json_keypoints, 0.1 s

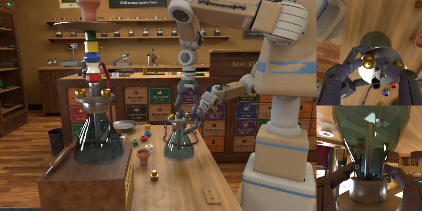R 402 140 120, 31 83 -46, -94 34 0, 49, tips 0 -33 146, 0 32 146. L 366 145 203, 1 0 -100, 67 74 0, 20, tips 0 18 145, 0 -18 146. Base. Camera -4 1048 462, 48 -85 -22, -87 -49 -1
{"right": {"points": [365.6, 39.7, 175.6, 434.5, 128.0, 120.5, 370.2, 151.6, 120.4], "thumb": [0.0, -33.0, 145.5], "index": [0.0, 32.1, 146.3]}, "left": {"points": [365.7, 144.8, 323.3, 379.6, 159.3, 203.4, 353.1, 129.9, 203.3], "thumb": [0.0, 17.9, 145.5], "index": [0.0, -18.3, 146.2]}, "base": [0.0, 0.0, 0.000]}

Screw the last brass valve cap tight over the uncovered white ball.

{"right": {"points": [365.9, 39.5, 173.1, 427.6, 130.0, 117.3, 377.2, 148.5, 117.3], "thumb": [0.0, -8.7, 138.1], "index": [0.0, -2.3, 133.7]}, "left": {"points": [364.2, 146.2, 322.2, 380.1, 163.0, 202.3, 349.5, 129.0, 202.1], "thumb": [0.0, 21.9, 145.5], "index": [0.0, -22.3, 146.2]}, "base": [-0.1, 0.1, 0.000]}
